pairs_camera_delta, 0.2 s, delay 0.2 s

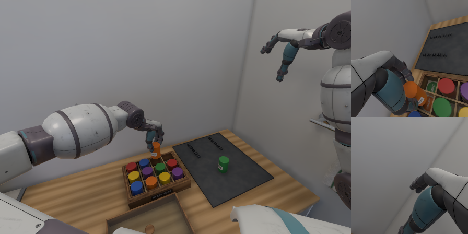R 374 -208 620, -4 45 89, -12 -89 44, 119, tips 21 -14 152, 30 130 154, 6 130 155. L -101 135 791, 3 88 48, -37 46 -81, 41, tips 22 -26 153, 34 -88 155, 9 -89 154. Base. Camera 663, -3 -88 -48

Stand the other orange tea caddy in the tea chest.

R: position x=+0 y=+0 z=+0 thumb thumb_x=+0 thumb_y=+0 thumb_z=+0 index index_x=+0 index_y=+0 index_z=+0 middle middle_x=+0 middle_y=+0 middle_z=+0 | L: position x=+2 y=+15 z=+8 rotation rx=+0.0 ry=-0.2 rz=+0.3 grip=-15 thumb thumb_x=+1 thumb_y=-17 thumb_z=-3 index index_x=-1 index_y=+9 index_z=-2 middle middle_x=+0 middle_y=+7 middle_z=-2 | base forward=+0 left=+0 turn_left=+0.0
